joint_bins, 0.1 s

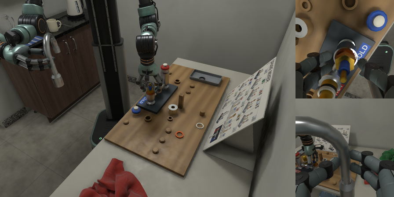R joints 30 3 74 81 -85 14, 605 -32 367, 14 97 -17, 99 -15 0, 13, tips 0 -15 144, 12 15 145, -12 14 145. L joints 4 11 98 7 -103 86, 433 309 117, -3 6 -100, -8 -99 -6, 41, tips 0 30 146, 12 -29 146, -12 -28 147. Torso joints 930. Base. Camera 1230 348 717, -77 -5 -64, -4 100 -3

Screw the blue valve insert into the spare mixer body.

128 128 128 128 128 128 0 128 128 128 128 128 128 128 128 128 128 128 128 128 128 128 80 128 126 128 128 130 128 128 130 128 128 128 128 128
